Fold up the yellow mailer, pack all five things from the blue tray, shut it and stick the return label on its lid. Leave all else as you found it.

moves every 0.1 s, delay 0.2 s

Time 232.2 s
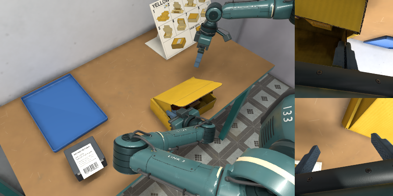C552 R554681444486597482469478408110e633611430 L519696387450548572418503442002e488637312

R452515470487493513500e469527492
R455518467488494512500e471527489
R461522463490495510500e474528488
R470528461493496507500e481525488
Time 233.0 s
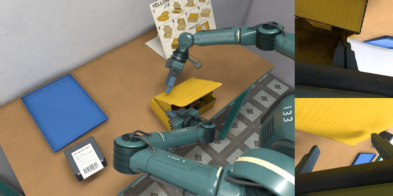C552 R520697415466580450494445417110e608631422 L519696387450548572418503442002e488637312

hold
hold
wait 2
R500501501
hold
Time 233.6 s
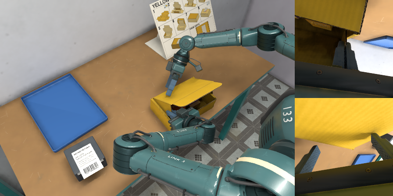C552 R521698413466580450494445417110e610632423 L519696387450548572418503442002e488638312

hold
hold
R503500500 L500501501499501499514
R505500500500501500500 L500501501499501499510
R506500501500502500500
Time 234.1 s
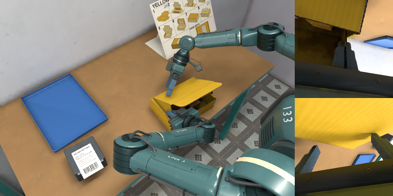C552 R521698414466580450494445417110e610632423 L519696387450548572418503442002e488638312

R506501501500502500500 L501498498
L510487485e498496498
R502501499500500500500 L520475474499500499500e498492500
L528472475494500497500e500491506
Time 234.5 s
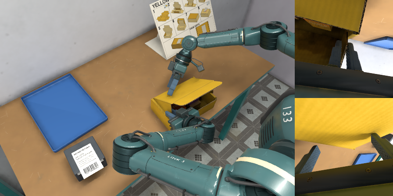C552 R523698414464579451492445417110e613632424 L519696386451549572418503443012e488637312

L533472482489500494500e504490513
L535473487485501492500e508490517
L536473491484501492500e511489522
L535473500486501492500e516489526
